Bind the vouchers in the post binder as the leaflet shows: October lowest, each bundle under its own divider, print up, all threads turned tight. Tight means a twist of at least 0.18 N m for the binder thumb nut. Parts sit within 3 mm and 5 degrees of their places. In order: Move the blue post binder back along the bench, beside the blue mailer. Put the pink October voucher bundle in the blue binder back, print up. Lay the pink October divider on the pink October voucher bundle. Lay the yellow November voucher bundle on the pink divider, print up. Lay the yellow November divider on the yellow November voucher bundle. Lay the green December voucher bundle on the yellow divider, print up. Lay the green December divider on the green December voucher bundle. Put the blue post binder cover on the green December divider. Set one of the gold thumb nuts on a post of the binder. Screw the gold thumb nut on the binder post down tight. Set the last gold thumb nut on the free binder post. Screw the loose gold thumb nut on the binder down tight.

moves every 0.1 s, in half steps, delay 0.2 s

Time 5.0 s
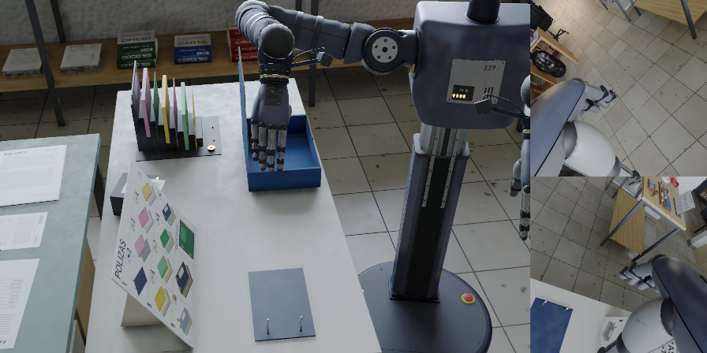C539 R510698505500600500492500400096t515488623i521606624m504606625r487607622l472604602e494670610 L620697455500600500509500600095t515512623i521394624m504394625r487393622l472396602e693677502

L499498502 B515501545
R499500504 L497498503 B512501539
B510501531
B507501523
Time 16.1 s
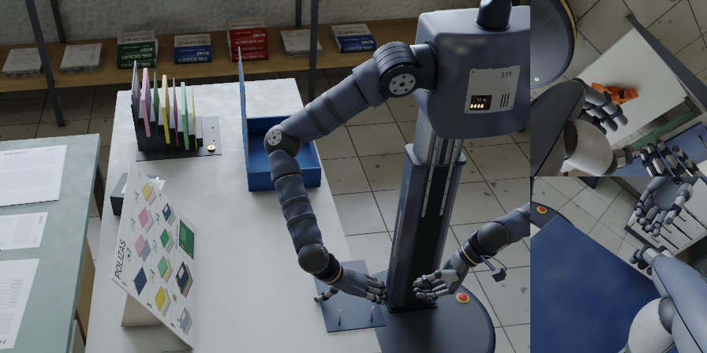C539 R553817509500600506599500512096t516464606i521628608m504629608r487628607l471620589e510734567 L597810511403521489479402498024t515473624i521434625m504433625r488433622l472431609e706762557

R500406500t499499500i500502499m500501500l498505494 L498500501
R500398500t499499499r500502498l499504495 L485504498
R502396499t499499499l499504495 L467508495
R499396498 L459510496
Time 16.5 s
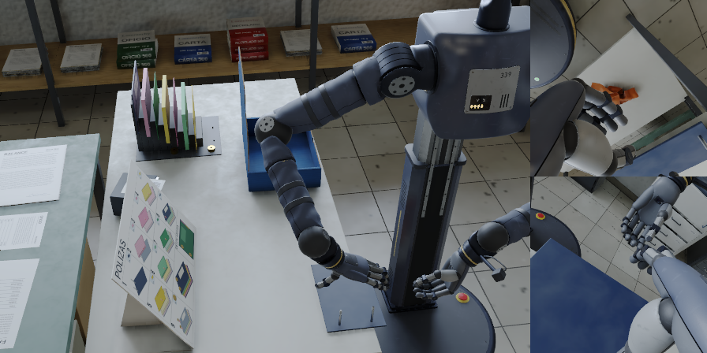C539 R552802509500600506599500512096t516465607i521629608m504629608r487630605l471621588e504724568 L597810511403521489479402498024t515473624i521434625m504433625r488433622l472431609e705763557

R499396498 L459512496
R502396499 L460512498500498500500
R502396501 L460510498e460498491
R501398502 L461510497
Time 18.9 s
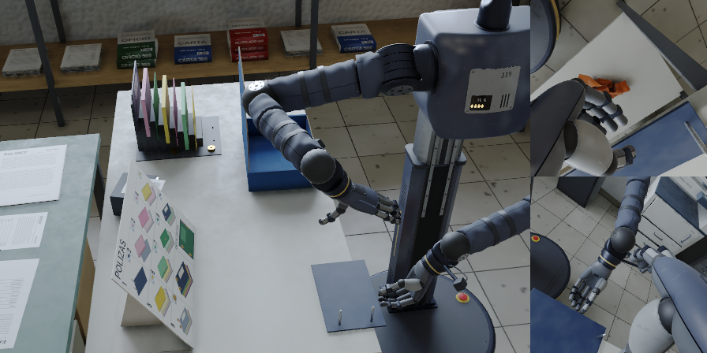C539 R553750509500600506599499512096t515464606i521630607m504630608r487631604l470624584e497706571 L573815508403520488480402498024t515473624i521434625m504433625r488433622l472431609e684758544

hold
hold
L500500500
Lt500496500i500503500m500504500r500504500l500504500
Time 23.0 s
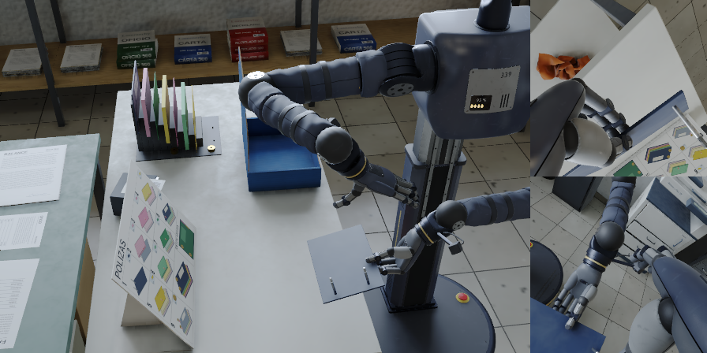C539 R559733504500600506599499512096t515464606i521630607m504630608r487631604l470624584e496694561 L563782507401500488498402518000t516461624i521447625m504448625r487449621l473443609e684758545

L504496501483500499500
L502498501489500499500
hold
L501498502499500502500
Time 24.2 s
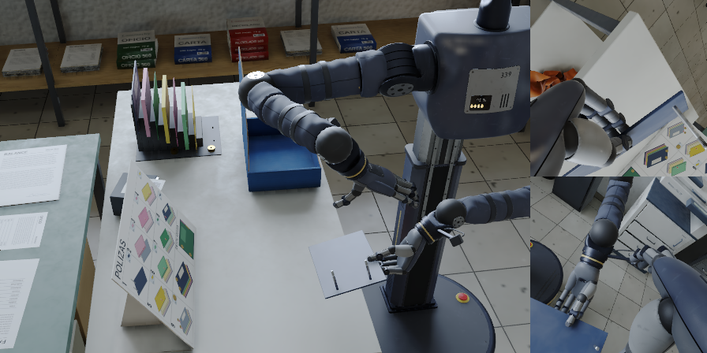C539 R559733504500600506599499512096t515464606i521630607m504630608r487631604l470624584e496694561 L563782507401495488502404527000t516461624i520447625m504448625r488449621l473443609e686759546

L500504500519502519500e502504508
L498502501515502516500
L500502500512500513500e502500499
hold
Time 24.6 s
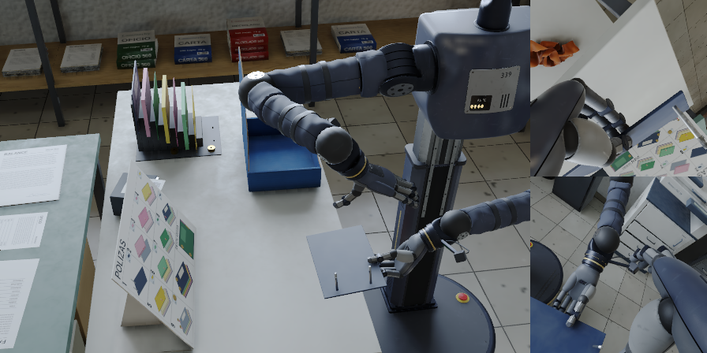C539 R559733504500600506599499512096t515464606i521630607m504630608r487631604l470624584e496694561 L563782507402483488515402514000t516461624i520447625m504448625r487448621l473443609e687760547

hold
hold
hold
hold
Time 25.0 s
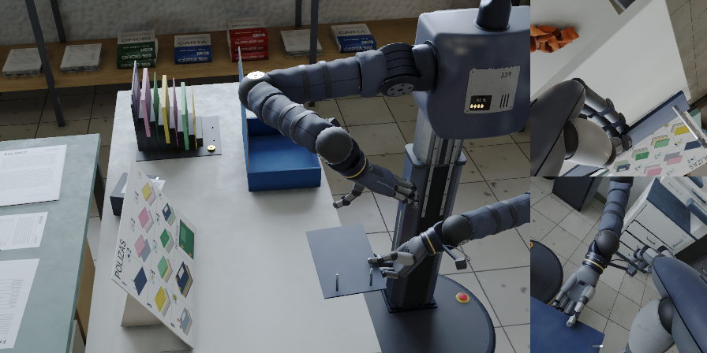C539 R559733504500600506599499512096t515464606i521630607m504630608r487631604l470624584e496694561 L563783507403479487520402509000t516461624i521447625m504447625r487448621l473443609e687760547

B498500500
B493500500
R501498502 B488500500
B483500500
B478500499
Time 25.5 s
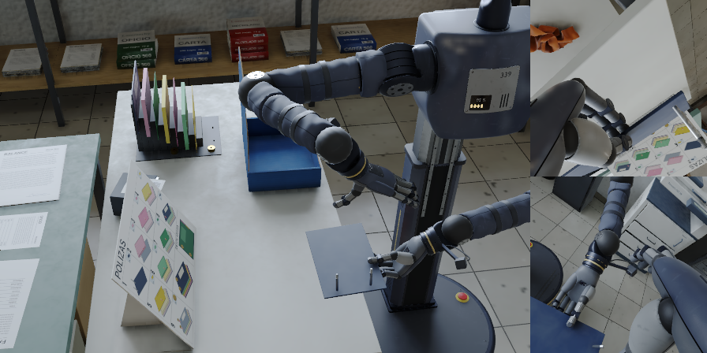C539 R559733504500600506599499512096t515464606i521630607m504630608r487631604l470624584e496694562 L563783508403479487520402508000t516461624i521447625m504447625r487448621l473443609e687760548

B473500499
B469500499
B465500499
B460500499
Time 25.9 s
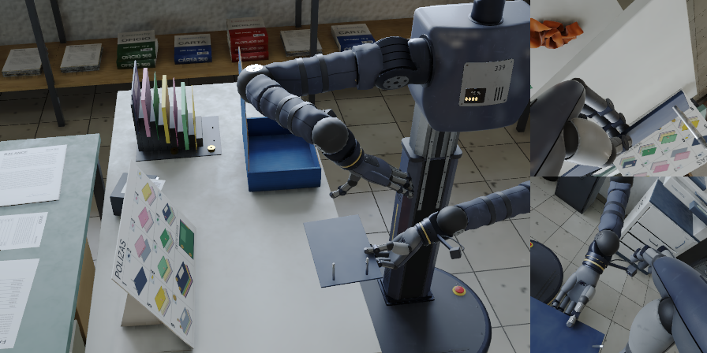C539 R558733514500600506599499512096t515464606i521630607m504630608r487631604l470624584e495694572 L562783517403479487520402509000t516461624i521447625m504447625r487448621l473443609e686760557

B456500499
B452500499
B448500499
B444500499
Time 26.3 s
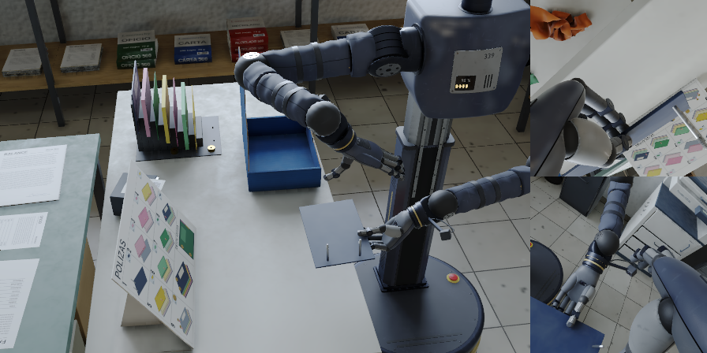C539 R556733530500600506599499512096t515464606i521630607m504630608r487631604l470624584e493694588 L560783534403479488520402508000t516460624i521447625m504447625r487448621l473443609e684760573

B441500499
B438500498
Lt502469484 B435500498
B433500498
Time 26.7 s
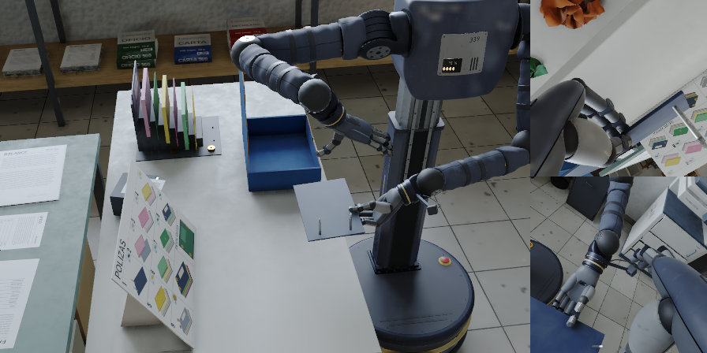C539 R552733558500600506599499512096t515464606i521630607m504630608r487631604l470624584e489694619 L556783561403479488520402508000t516460624i521447625m504447625r487448621l473443609e680760603

B431500498
B429500498
B427500498
B426500498
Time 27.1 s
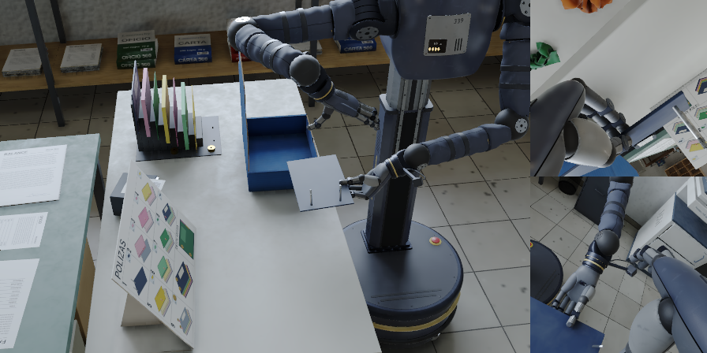C539 R549733583500600506599499511096t515464606i521630607m504630608r487631604l470624584e486694641 L553783586403479488520402508000t516460624i521447625m504447625r487448621l473443609e677760625

B425500498
B424500498
B423500498
B424500498
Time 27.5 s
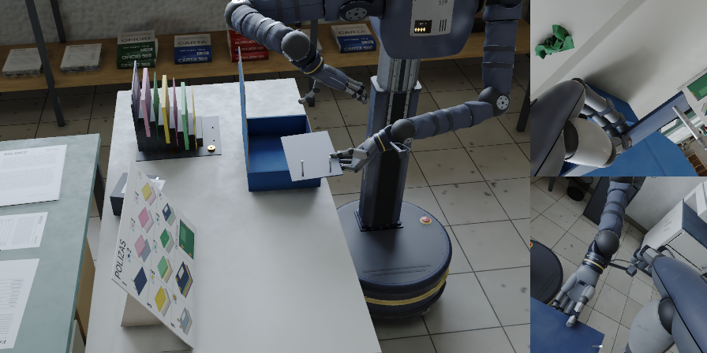C539 R545733615500600506599499511096t515464606i521630607m504630608r487631604l470624584e483694674 L549783618403479489520402508000t515460624i521447625m504447625r487448621l473443609e674760656

B424500498
B425500498
B426500499
B428500499
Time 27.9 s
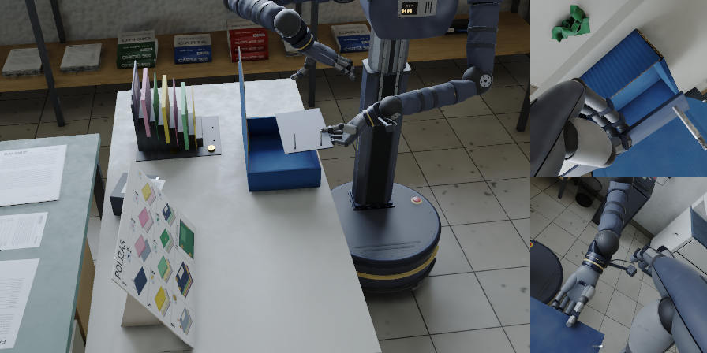C539 R541733648500600506599499510096t515464606i521630607m504630608r487631604l470624584e479694707 L545783651403479489520402508000t515460624i521447625m504447625r487448621l473443609e670760688

B429500498
B431500498
B433500498
B436500498
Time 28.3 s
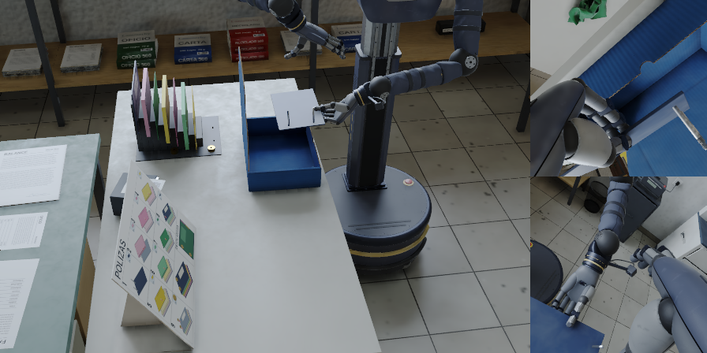C539 R537733680500600506600499510096t515464606i521630607m504630608r487631604l470624584e476694739 L541783683403479490520402508000t515460624i521447625m504447625r487448621l473443609e667760719

B438500498
B442500499
B445500499
B449500499
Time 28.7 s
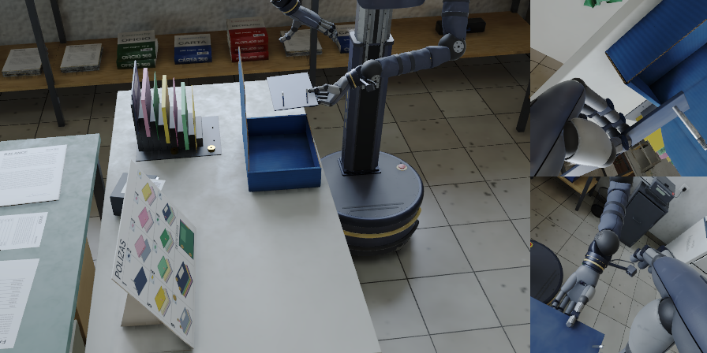C539 R534733708500600506600499509096t515464606i521630607m504630608r487631604l470624584e473694767 L538783711403479490520402508000t515460624i521447625m504447625r487448621l473443609e664760747

B452500499
B456500499
B461500499
B466500499
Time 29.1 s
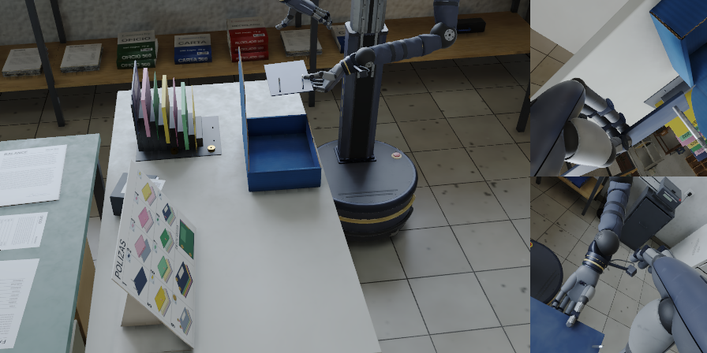C539 R532733730500600506600499509096t515464606i521630607m504630608r487631604l470624584e471694790 L536783734403479491520402508000t515460624i521447625m504447625r487448621l473443609e661760769

B470500499
B474500499
B479500500
B484500500
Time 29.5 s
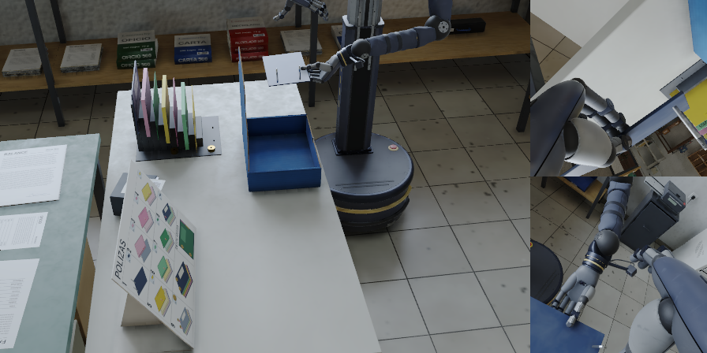C539 R530733746500600506600499509096t515464606i521630607m504630608r487631604l470624584e469694805 L534783749403479491520402508000t515460624i521447625m504447625r487448621l473443609e660760784

B489500500
B494500500
hold
Lt501469484m501510495r501500500
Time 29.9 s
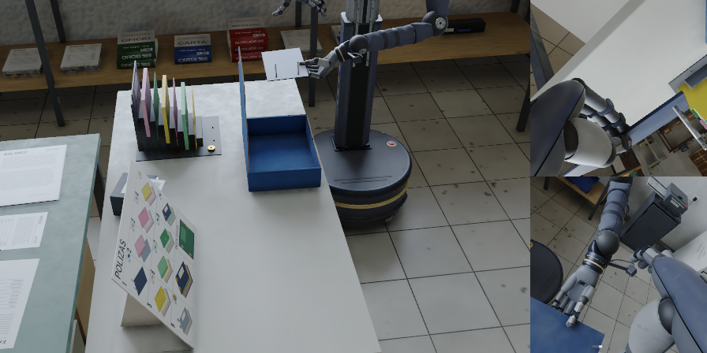C539 R529733754500600506600499508096t515464606i521630607m504630608r487631604l470624584e469694813 L533782757403479491520402508000t515460624i521447625m504447625r487448621l473443609e659760791

hold
hold
hold
R486518509 L505520496502500499500
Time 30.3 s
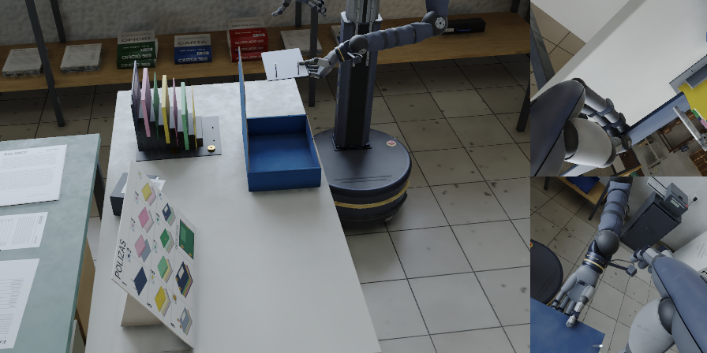C539 R529733753500600506600499508096t515464606i521630607m504630608r487631604l470624584e469694814 L533783757403479491520402508000t515460624i521447625m505447626r488447621l473443609e659760792

R471538513500498500500 L512546490
R462552518 L516564485501502498500
R458556519500498500500 L518570482503502497500
R456558522 L521574481503500497500e492482473
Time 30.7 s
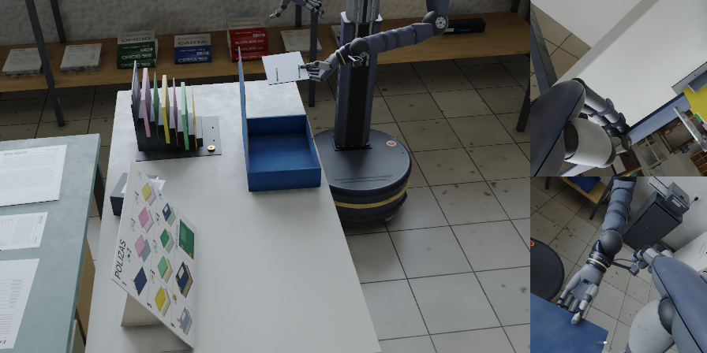C539 R526737755500600506600499509096t515464606i521630607m504630608r487631604l470624584e469698816 L535787756403480491520402507000t515460624i521447625m505446626r488447622l473443609e659759790

R458558521500498500500 L519572481503500497500e484500503
R467562516 L514562490
R476566510501498502500e502506514 L505550496502500499500
R493570498501498502500 L501536502501500496500t503469485
